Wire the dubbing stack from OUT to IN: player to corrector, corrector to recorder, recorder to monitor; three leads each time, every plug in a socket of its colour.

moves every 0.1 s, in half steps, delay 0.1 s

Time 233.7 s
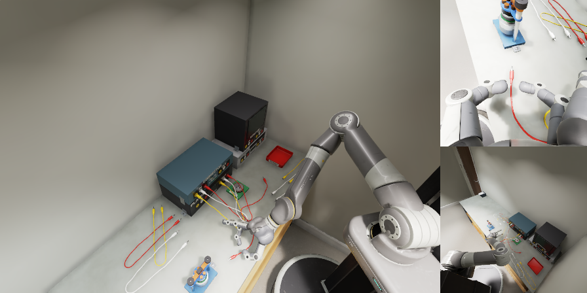C541 R520742353434570474455490589020t500477658i530624657m500520660r470625657e624634425

hold
hold
R489516494
R478534487
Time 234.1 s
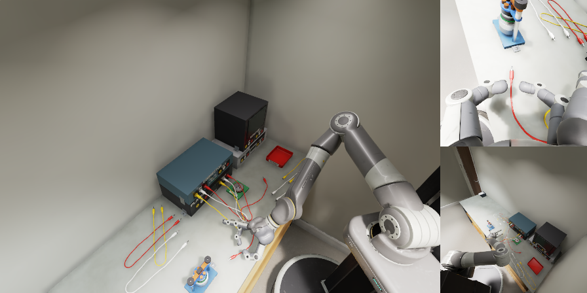C541 R520742353434570474455490589020t500477658i530624657m500520660r470625657e624634425

R474544486
R475546487499498499500
R482538492
R488530495500500500500
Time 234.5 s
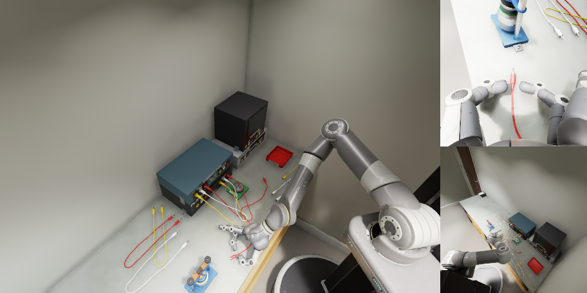C541 R515751350434570474455491589020t500477658i530624657m500520660r470625657e617644425

R494516500
hold
R499506501t500500501r500498502
hold
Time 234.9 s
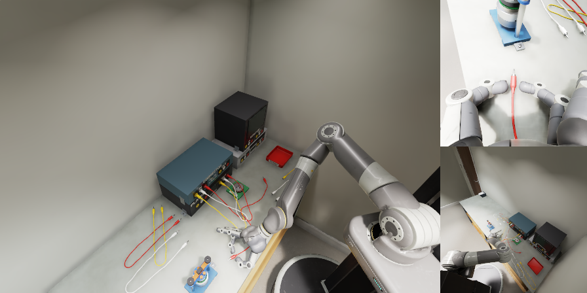C541 R513754349434570474455490589020t500477657i530624657m500520660r470627655e614647425

Rt500503501m500496500
Rt500504501m500495500
Rm500495500
Rt500503501m500495500
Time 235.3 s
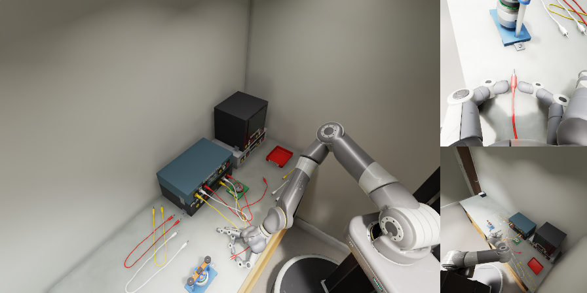C541 R513754349434571474455490589012t500481657i530624657m500516660r470627655e614647425

Rt500503501m500495500
Rt500503501m500495500
Rt500503501m500495500
Rt500499500m500499499
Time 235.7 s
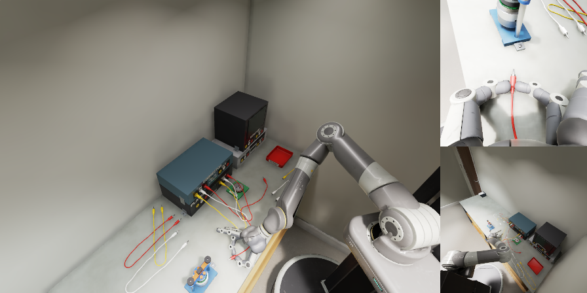C541 R513754349434571474455490589005t500483658i530624657m500512661r470627655e614647425

Rt500506496i500497503m500487492r500494505
Rt500515490i500493506m500475481r500493506
Rt500521486i500493506m500468474r500493506
R500506500i500492506r500493506
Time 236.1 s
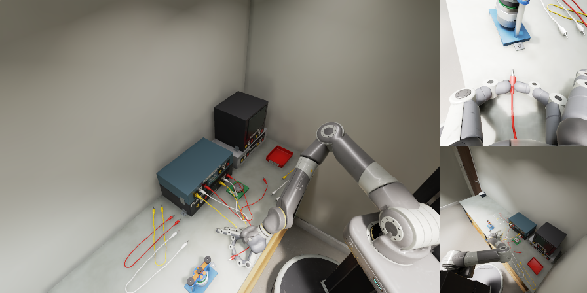C541 R513754349434571475455490589005t500483657i530620661m500511660r470625656e614647425

Rt500522486i500492506m500466474r500493506
Ri500492506
Rt500522485i500492505r500493506
Ri500492505r500493506
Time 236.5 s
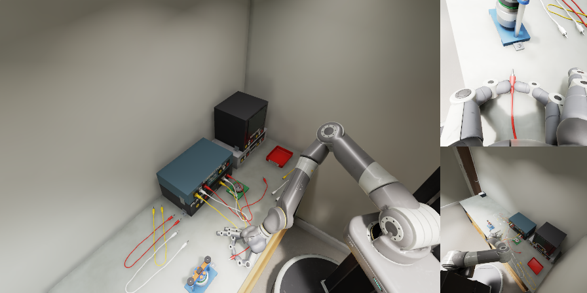C541 R513754350434571475455489589004t500483658i530610669m500511661r470624657e614647425

Ri500493504
R500500500i500493504r500493506
R501476501
R505446503497502497500i500495502m500467472r500492506
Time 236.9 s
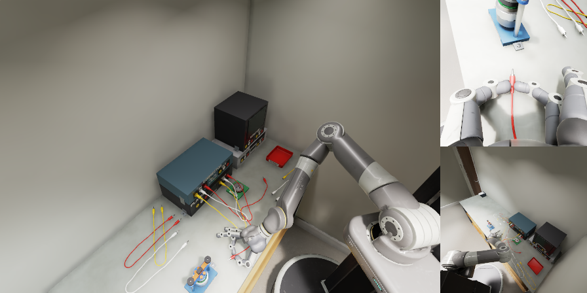C541 R513752350434571475455490589004t500483658i530601674m500511661r470620661e615645424

R512418513502508496500t500521486i500496502m500468474r500492506e518406490
R520402522503512495500t500518488i500495502m500472479r500492506e528388480
R525402528505514493500t500520486i500495502m500469475r500492505e530374468
R525410531505514493500t500522484i500497501m500466472r500492505e532370455
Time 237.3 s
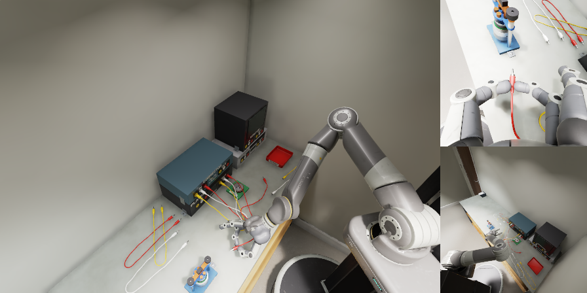C541 R518732354435574482462489592004t500483658i530595676m500511661r470610668e620621420

R526416536505516493500r500492505e536372444
R528418547505520493500r500492505e543376435
R531420556506522495500r500492504e550382424
R530424567507526496500r500493503
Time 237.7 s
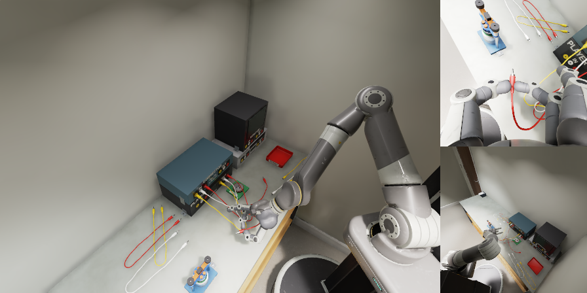C541 R524714365437577494475487596004t500483658i530594676m500511661r470601674e630593406

R531426574507530499500r500494503
R527438570506528500500
R521458556504522499500e523440423
R514468549504518499500e498440411
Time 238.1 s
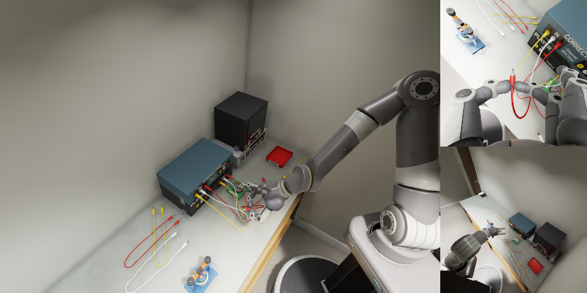C541 R530702378438578509493484598004t500483658i530594676m500511661r470595676e638578391

R512470546504518502500e485440399
R518468556506522500500e480446397
R523468584507532499500t500520486i500499501m500470476r500498501e477458402
R522476603508538500500t500518488m500472479e469474429
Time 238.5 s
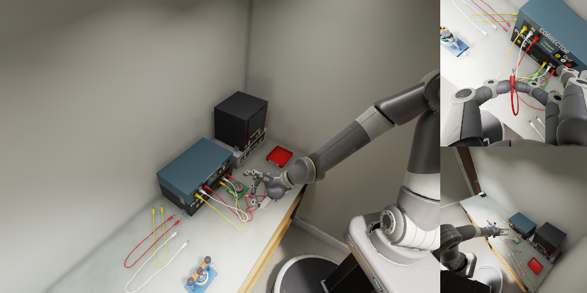C541 R533695391440577521509480598004t500483658i530594676m500511661r470595677e637566370

R514494600508538500500t500520486i500499500m500469475r500499500e465494475
R509510597508536500500t500522484m500466472e462510518
R501532601510536502500i500501499r500501499e458528561
R495552603511536501500e452548594
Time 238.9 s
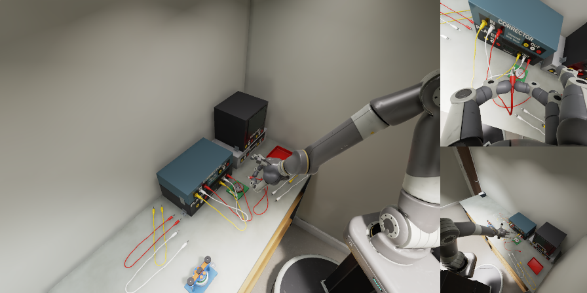C541 R536696416449574544539475588004t500483658i530593677m500511661r470593677e628565368

R488570601510536499500
R482574597510534499500
R463574584513530499500
R445572573511524498500
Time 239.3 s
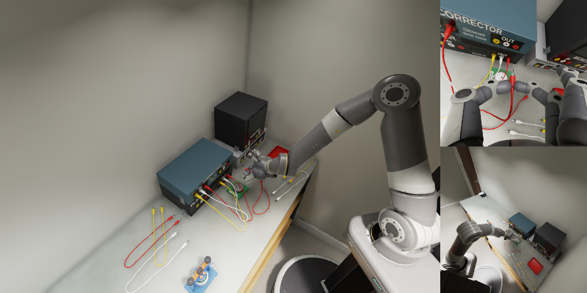C541 R533708436460571558558470576004t500483658i530594676m500511661r470594676e619576385

R437564559509518498500e426584558
R442550546506512500500
R456534534
R469522522
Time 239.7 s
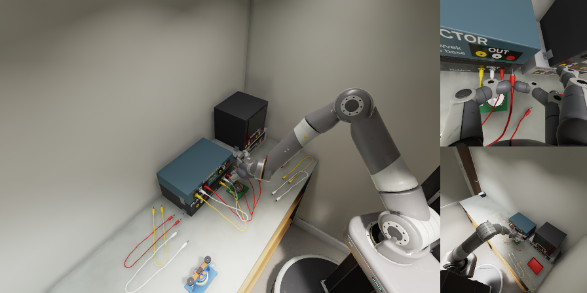C541 R521720449468568566567467567004t500483658i530594676m500511661r470594676e604593397

R482512510501500499500
Rt500521485m500468474
Rt500518487i500497502m500472478r500497502
Rt500515490i500492503m500476483r500492503
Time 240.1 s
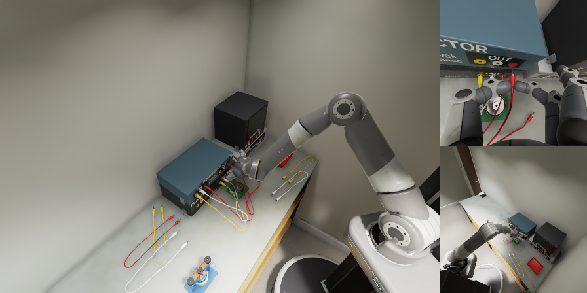C541 R518722451468568567566466566004t500483658i530594677m500511661r470594677e600597399

Rt500512492i500493503m500481487r500493503
Rt500511493i500499500m500483489r500499500
Ri500504499r500504499
R499502499
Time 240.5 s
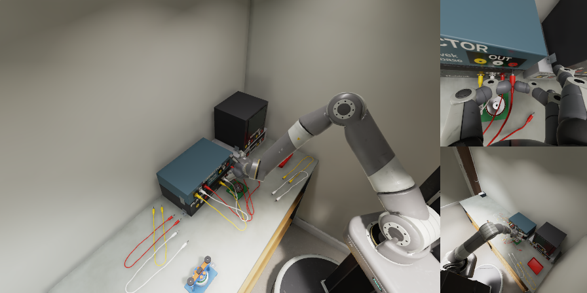C541 R517722451468568566566466566004t500483658i530590678m500511661r470590678e600597399

Ri500504498r500504498
hold
hold
R500496500
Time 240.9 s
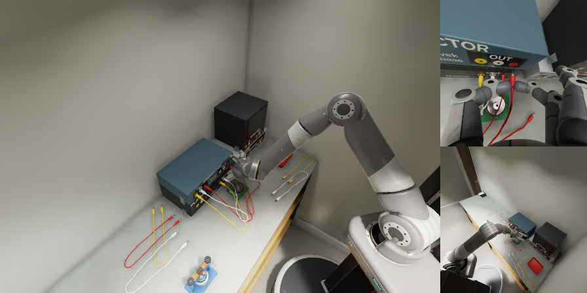C541 R517722451468568566566466566004t500483658i530593677m500511661r470593677e600598399

R497496503500502500500
R496496504
R494498505
R494498505
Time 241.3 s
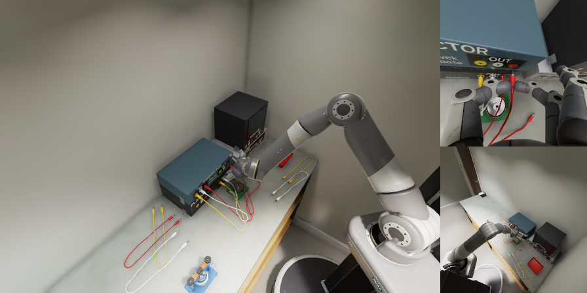C541 R516722452469568567567466566004t500483658i530593676m500511661r470593676e599597399

R494500505
R494500505
R496500504
R497500503
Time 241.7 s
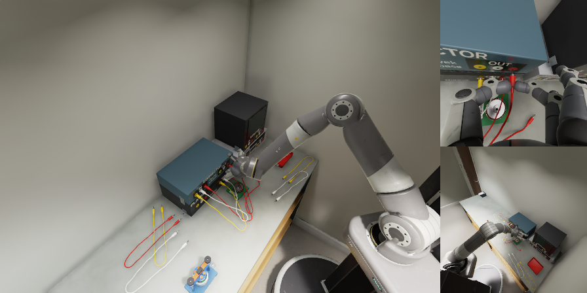C541 R515722453469568567567466566004t500483658i530593676m500511661r470593676e599598399

hold
hold
hold
R501500501503500503500
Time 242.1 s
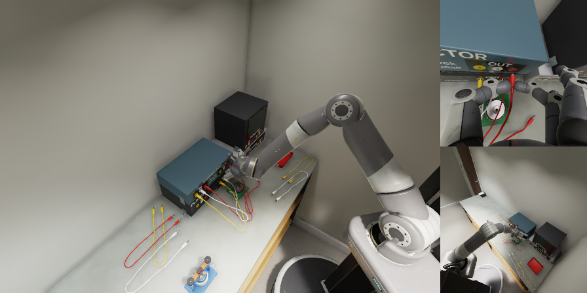C541 R515722453469568567567466566004t500483658i530593676m500511661r470593676e598598399

R503500503505500506500
R504500504505500506500
R502498506505500506500
R500498506t500513492i500501500m500479486r500501500
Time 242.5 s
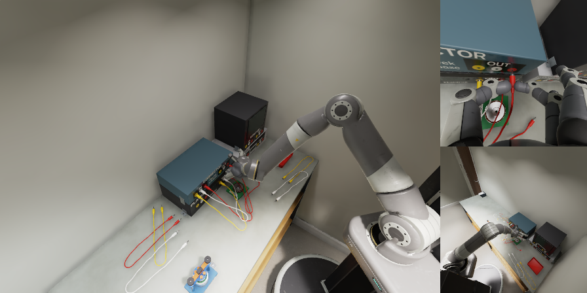C541 R515722454466564569568466565004t500483658i530593676m500511661r470593676e599599400

R495498507t500515491m500476483
R493498507t500517489m500473480
R490498509t500519487m500470476
R488498511t500521485m500468473
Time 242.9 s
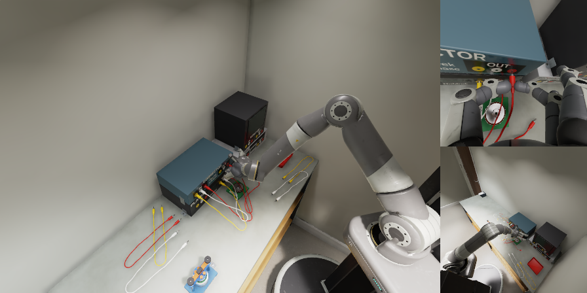C541 R515722454466564569568466565004t500483658i530595676m500511661r470595676e599600400

R490498509t500522485m500466472
R490498509
R487498509
R488498511
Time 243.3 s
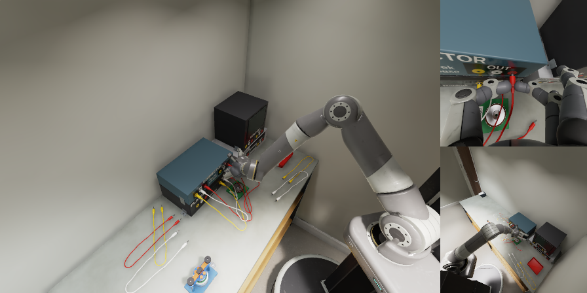C541 R514722455466564569568466565004t500484658i530595676m500511661r470595676e598600400

R491500508
hold
hold
hold
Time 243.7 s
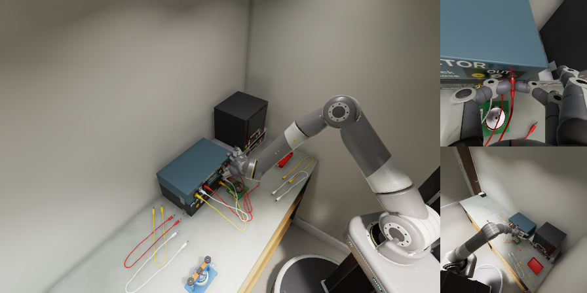C541 R513722456466563569568466565004t500484658i530595676m500511661r470595676e598601400

hold
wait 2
R500500500t500520486m500469475
R501500499t500510494m500484490e507500505
R503500497t500499500m500500501
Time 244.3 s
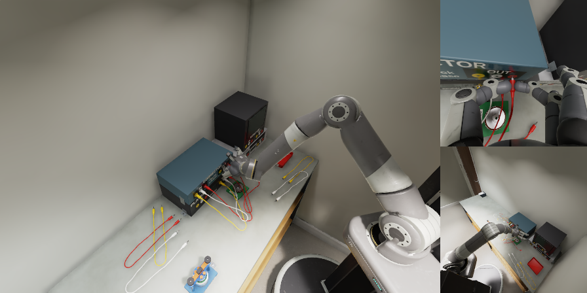C541 R513721456466563569568466565004t500484658i530595676m500511661r470595676e598601400

R503500497500498500500t500498500m500502500
R512502492505494506500t500497500m500503500
R519504488513490512500t500495500i500502499m500506499r500502499
R519508488516488515500t500495500i500515492m500508499r500515492
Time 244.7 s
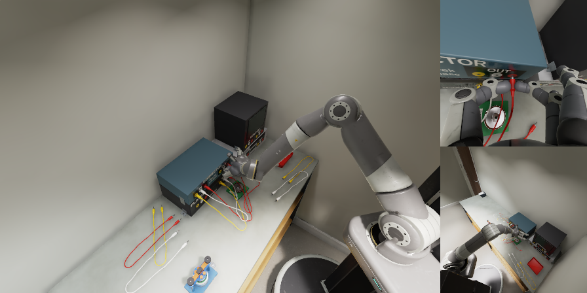C541 R514722454462560570567466566008t500482658i530595676m500513661r470595676e601602403

R512510492515486516500t500497500i500520489m500506499r500517491
R509510495513486515500t500499500i500520488r500516490
R506506498512488513500i500515489m500501500r500516489
R503502497508494509500i500510492r500513490
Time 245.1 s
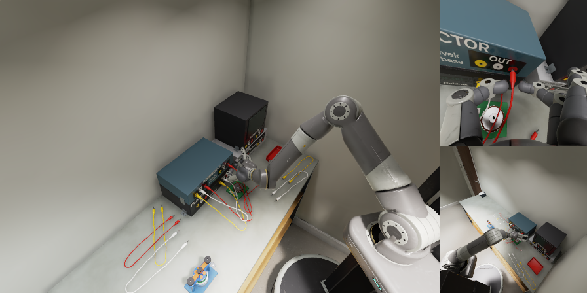C541 R517723453449548572565466568018t500478658i530616664m500519660r470612667e605608409

R501502499r500509493
Ri500505496r500503497
Ri500503497r500504497
hold
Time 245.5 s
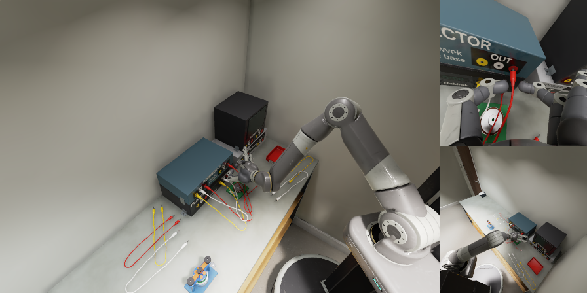C541 R517723453447545572565466568018t500478658i530623659m500519660r470622659e606609410

Ri500503497r500502498
R499498499t500505500i500503497m500495500
R499498496
R499498496t500505500m500495500
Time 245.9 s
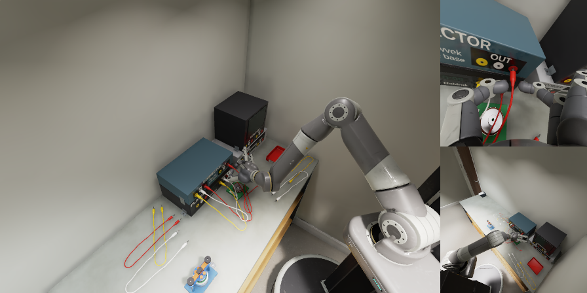C541 R517723453447545572565466568016t500479658i530622660m500518660r470625657e606609410

Rt500504500m500495500
Rt500503500m500495500
R501498501t500504500m500495500
Rt500504500m500495500
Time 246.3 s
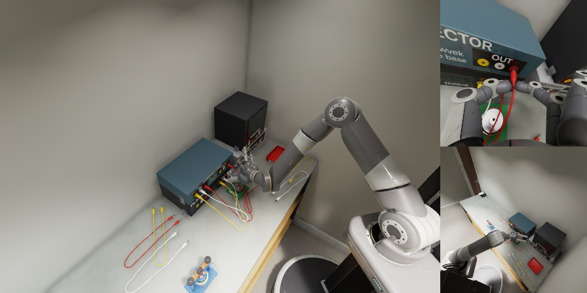C541 R516723452447545572565466568003t500485658i530621660m500511660r470625657e605609410

Rt500504500
Rt500500499m500498499
Rt500504497i500502498m500492496r500497503
Rt500505497i500500499m500491495r500495505
